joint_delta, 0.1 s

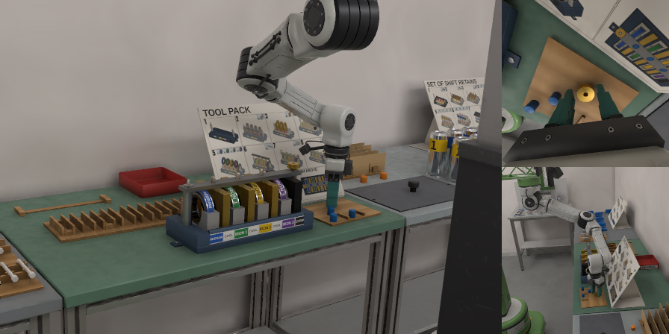R joints 7 70 109 66 -78 -65 57, 700 -369 29, 0 1 -100, 70 -72 0, 42. Torso joints 586. Base. Camera -594 866 584, 78 -57 -26, -58 -81 5

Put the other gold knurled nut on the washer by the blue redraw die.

R505497509488492513508500 B500500500
